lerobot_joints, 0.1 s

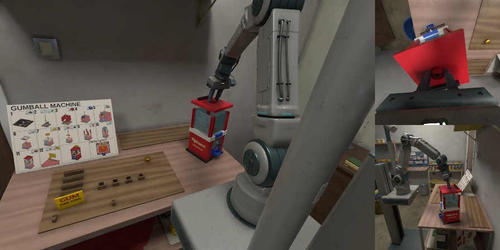R joints 13 18 -8 104 12 44 -31, 559 -158 324, 26 1 -97, -5 100 0, 34. Torso joints 597. Base. Camera -166 377 615, 78 -43 -45, -44 -89 9
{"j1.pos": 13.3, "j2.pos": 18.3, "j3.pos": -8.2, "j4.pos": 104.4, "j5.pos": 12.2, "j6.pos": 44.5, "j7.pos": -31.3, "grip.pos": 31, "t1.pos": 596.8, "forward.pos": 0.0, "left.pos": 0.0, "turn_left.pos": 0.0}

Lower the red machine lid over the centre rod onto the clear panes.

{"j1.pos": 13.3, "j2.pos": 18.4, "j3.pos": -8.1, "j4.pos": 104.8, "j5.pos": 12.3, "j6.pos": 43.8, "j7.pos": -31.4, "grip.pos": 22, "t1.pos": 596.9, "forward.pos": 0.0, "left.pos": 0.0, "turn_left.pos": 0.0}
